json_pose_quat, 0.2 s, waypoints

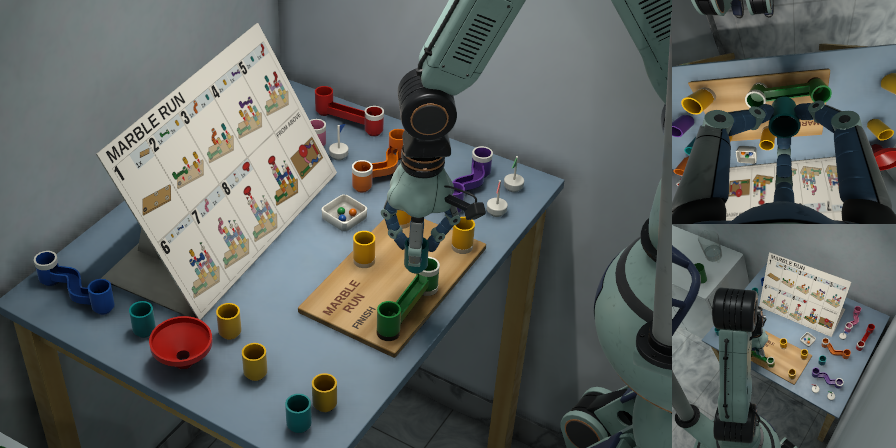R 293 187 137, 1 1 -100, 52 86 1, 27, tips 0 -21 144, 19 11 145, -19 11 145. Base. Camera -347 1207 1202, 47 -60 -65, -80 -61 -1
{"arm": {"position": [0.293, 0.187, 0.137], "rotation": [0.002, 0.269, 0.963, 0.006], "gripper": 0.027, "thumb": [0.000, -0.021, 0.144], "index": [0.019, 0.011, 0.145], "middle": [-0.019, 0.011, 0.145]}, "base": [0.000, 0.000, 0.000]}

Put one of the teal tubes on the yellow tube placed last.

{"arm": {"position": [0.299, 0.136, 0.142], "rotation": [0.003, 0.244, 0.970, 0.000], "gripper": 0.013, "thumb": [0.000, 0.003, 0.130], "index": [-0.012, -0.008, 0.121], "middle": [0.013, -0.008, 0.121]}}
